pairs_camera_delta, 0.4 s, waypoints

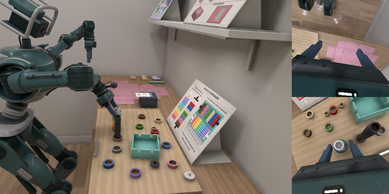R -149 82 1083, 52 81 25, -10 35 -93, 53. L -371 -252 1399, -7 93 36, -16 -36 92, 110. Base. Camera 581, 7 -93 -36

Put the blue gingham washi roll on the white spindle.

R: position x=+4 y=-9 z=-5 grip=+1 | base forward=+0 left=+0 turn_left=+0.0
